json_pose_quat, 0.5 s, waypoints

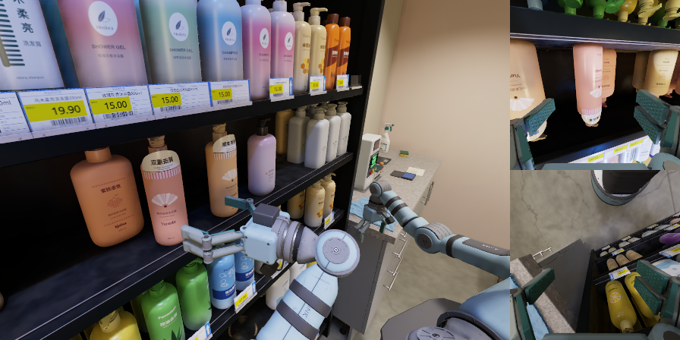R 552 -212 927, 0 0 -100, 0 100 0, 120. L 326 505 1347, 73 69 1, -69 73 0, 120. Camera -61 560 1598, 86 -34 -39, -37 -93 -1
{"right": {"position": [0.552, -0.212, 0.927], "rotation": [0.001, 0.000, -1.000, 0.000], "gripper": 0.120}, "left": {"position": [0.326, 0.505, 1.347], "rotation": [0.662, -0.261, 0.652, 0.264], "gripper": 0.120}}

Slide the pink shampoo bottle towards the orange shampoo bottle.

{"left": {"rotation": [0.663, -0.260, 0.651, 0.263]}}
